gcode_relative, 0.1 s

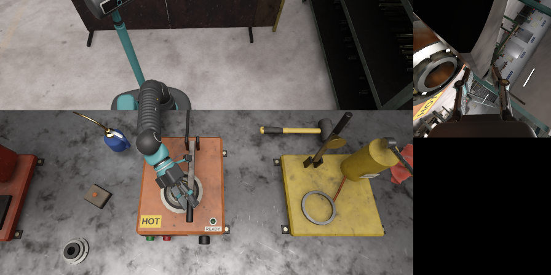R 171 -757 198, 42 -81 -41, 61 -9 79, 40. Camera 208 -902 994, 6 42 -91, 99 -16 0

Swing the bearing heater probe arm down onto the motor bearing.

G91 G1 X1.3 Y-0.3 Z0.3
